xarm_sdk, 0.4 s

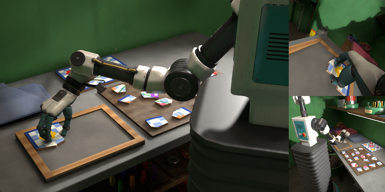R 575 -106 885, 10 18 -98, 49 85 21, 39, tips 16 20 124, 24 74 126, 6 74 125, -10 42 56, -22 42 51. Base. Camera 57 815 1599, 22 -84 -49, -97 -25 -1
arm.set_servo_cartesian([574.6, -106.1, 885.4, 168.2, 0.1, 149.9])
arm.set_gripper_position(349)
arm.move_thumb(15.5, 19.6, 124.1)
arm.move_index(23.9, 73.7, 125.7)
arm.move_middle(6.1, 74.5, 125.4)
arm.move_ring(-10.1, 42.4, 55.9)
arm.move_little(-21.8, 41.6, 50.6)
base.move(0.0, 0.0, 0.0)

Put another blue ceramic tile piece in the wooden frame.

arm.set_servo_cartesian([574.7, -106.1, 894.8, 168.2, 0.1, 149.9])
arm.set_gripper_position(378)
arm.move_thumb(15.5, 17.3, 124.2)
arm.move_index(23.8, 74.1, 125.6)
arm.move_middle(6.0, 74.6, 125.4)
arm.move_ring(-10.6, 41.9, 56.5)
arm.move_little(-21.4, 41.7, 50.6)
